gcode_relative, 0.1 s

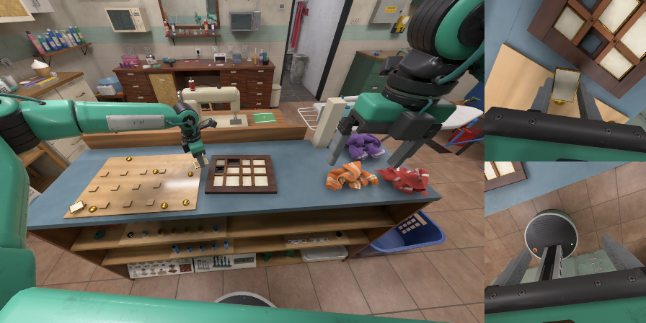R 385 -218 315, 0 0 -100, 0 -100 0, 110. L 614 210 68, 3 -6 -100, -86 -51 0, 38. Base. Camera 138 5 531, 72 5 -69, 6 -100 0

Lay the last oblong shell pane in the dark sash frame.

T2 G91 G1 X8.8 Y-23.0 Z-2.9 A0.9 B0.3 C-3.7 S33.9
